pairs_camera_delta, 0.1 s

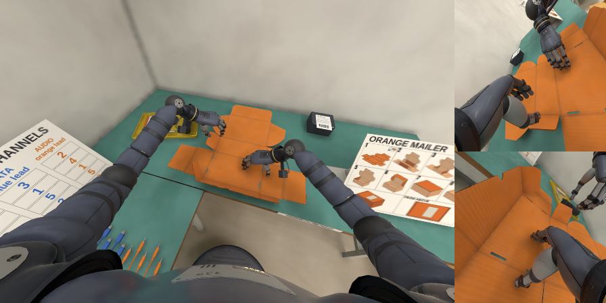R 134 91 713, -2 61 79, -94 -28 19, 96, tips 16 -9 123, 21 104 125, 4 106 125, -12 107 122, -28 104 102. L -57 -83 712, 16 48 86, -98 16 10, 41, tips 16 -19 124, 21 -75 125, 4 -75 125, -12 -76 122, -28 -77 109. Base. Head 5 52. Camera 631, 0 -62 -78

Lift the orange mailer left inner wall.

R: position x=+1 y=-6 z=+2 rotation rx=-0.5 ry=+1.1 rz=+1.1 grip=-1 thumb thumb_x=+1 thumb_y=+2 thumb_z=+1 index index_x=+1 index_y=+2 index_z=-1 middle middle_x=-1 middle_y=-4 middle_z=+2 ring ring_x=+0 ring_y=+0 ring_z=+0 little little_x=+0 little_y=+0 little_z=+0 | L: position x=-44 y=+13 z=-17 rotation rx=-1.6 ry=+0.9 rz=-9.0 grip=+1 thumb thumb_x=-1 thumb_y=+1 thumb_z=+0 index index_x=+0 index_y=+0 index_z=+0 middle middle_x=+0 middle_y=-1 middle_z=+0 ring ring_x=+0 ring_y=+0 ring_z=+0 little little_x=+0 little_y=-1 little_z=+0 | base forward=+0 left=+0 turn_left=+0.0
